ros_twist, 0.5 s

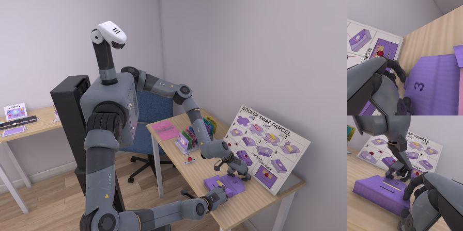R 486 -181 20, 26 44 -86, 83 36 44, 7, tips 17 30 107, 26 64 108, 6 44 71, -13 41 63. L 621 -52 5, 9 20 -98, -93 36 -1, 18, tips 17 -22 108, 26 -70 109, 6 -44 75, -13 -40 67. Base. Camera 299 -827 852, 0 86 -50, 100 -3 -5

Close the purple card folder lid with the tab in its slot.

right_twist: {linear: {x: 0.000, y: 0.000, z: 0.000}, angular: {x: 0.00, y: 0.00, z: 0.00}}
right_gripper: {position: 0.000}
right_thumb: {thumb_x: 0.000, thumb_y: 0.000, thumb_z: 0.000}
right_index: {index_x: 0.000, index_y: 0.000, index_z: 0.000}
right_middle: {middle_x: 0.000, middle_y: 0.000, middle_z: 0.000}
right_ring: {ring_x: 0.000, ring_y: 0.000, ring_z: 0.000}
left_twist: {linear: {x: -0.007, y: -0.004, z: -0.002}, angular: {x: -0.11, y: -0.23, z: -0.02}}
left_gripper: {position: 0.017}
left_thumb: {thumb_x: 0.000, thumb_y: -0.002, thumb_z: 0.000}
left_index: {index_x: 0.000, index_y: 0.000, index_z: 0.000}
left_middle: {middle_x: 0.000, middle_y: 0.000, middle_z: 0.000}
left_ring: {ring_x: 0.000, ring_y: 0.000, ring_z: 0.000}
cmd_vel: {linear: {x: 0.000, y: 0.000}, angular: {z: 0.000}}
